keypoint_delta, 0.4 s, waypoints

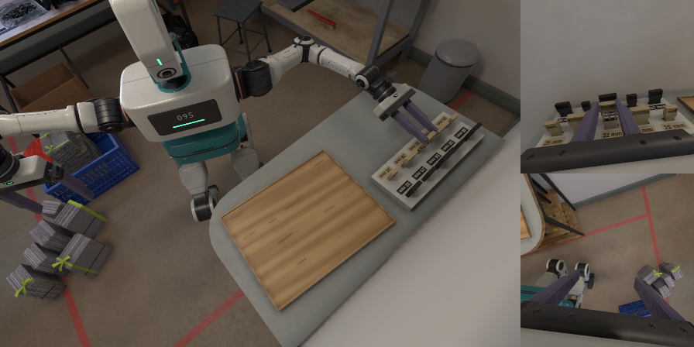R -589 601 289, 0 100 0, -97 0 -23, 128. L 444 731 526, 62 28 -73, -76 1 -65, 39. Base. Camera 833, -9 87 49, 99 11 0

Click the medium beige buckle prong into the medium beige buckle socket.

L500508500530500525470500475 B500500500
